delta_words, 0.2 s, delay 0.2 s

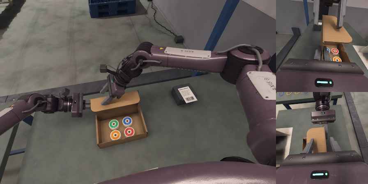R -157 511 352, -65 74 -15, -23 0 97, 55. L -198 583 354, 92 34 20, 21 0 -98, 7. Base. Head -13 53. Camera 765, 0 80 60, 100 0 0

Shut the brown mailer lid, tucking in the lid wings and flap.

R right 1 down 20 near 1 tipaway 0 open 1 L left 1 away 2 tipnear 1 ccw 1 close 7 B500500500
